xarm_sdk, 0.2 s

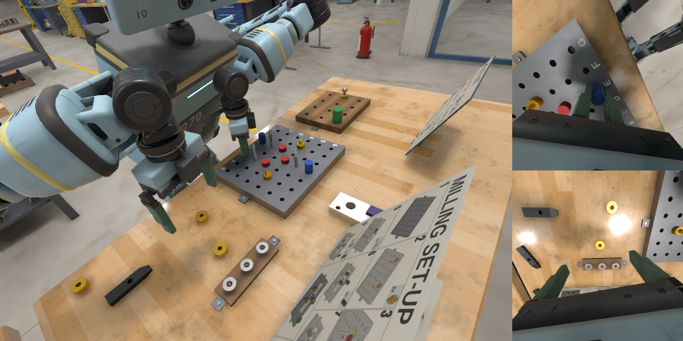R 382 -336 172, 0 0 -100, -1 100 0, 110. L 288 -37 54, 0 0 -100, -56 83 0, 21. Base. Camera 691 -524 508, -46 60 -65, 85 50 -15
right.set_servo_cartesian([381.8, -335.8, 171.7, 179.8, 0.1, -179.6])
right.set_gripper_position(850)
left.set_servo_cartesian([287.7, -36.7, 53.9, 179.7, 0.0, -146.0])
left.set_gripper_position(163)
base.move(0.0, 0.0, 0.0)

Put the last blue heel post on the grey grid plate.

right.set_servo_cartesian([381.8, -335.9, 171.7, 179.8, 0.1, -179.6])
left.set_servo_cartesian([287.7, -36.7, 47.9, 179.8, 0.0, -146.0])
left.set_gripper_position(76)
base.move(-0.1, 0.1, 0.0)
